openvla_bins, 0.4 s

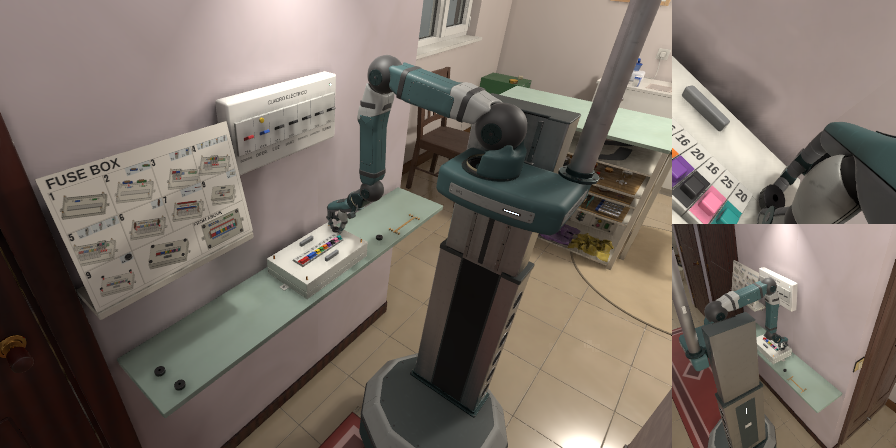R -2 12 1516, -9 79 60, -77 -44 47, 10, tips 15 27 125, 16 60 125, 7 44 66. Base. Camera 936, 3 -83 -56

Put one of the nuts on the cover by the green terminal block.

118 103 136 128 131 130 0 128 128 128 128 128 128 128 128 127 128 128 128
